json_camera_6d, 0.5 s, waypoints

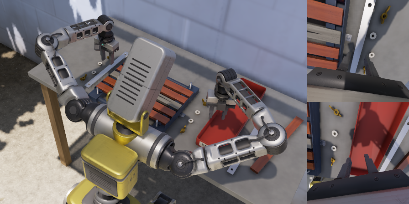R 261 54 1439, -4 69 73, 99 12 -5, 40. L -221 -205 1700, -4 68 73, -83 -44 36, 40. Base. Camera 1992, 4 -68 -73
{"right": {"position": [0.261, 0.054, 1.439], "rotation": [0.123, -0.717, 0.686, 0.992, 0.118, -0.055], "gripper": 0.040}, "left": {"position": [-0.221, -0.205, 1.700], "rotation": [-0.563, 0.586, -0.583, -0.825, -0.435, 0.360], "gripper": 0.040}, "base": [0.000, 0.000, 0.000]}

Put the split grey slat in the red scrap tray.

{"right": {"position": [0.122, -0.016, 1.496], "rotation": [-0.377, -0.685, 0.623, 0.925, -0.243, 0.292], "gripper": 0.040}, "left": {"position": [-0.211, -0.227, 1.670], "rotation": [-0.564, 0.584, -0.584, -0.825, -0.435, 0.361], "gripper": 0.052}, "base": [0.000, 0.000, 0.000]}
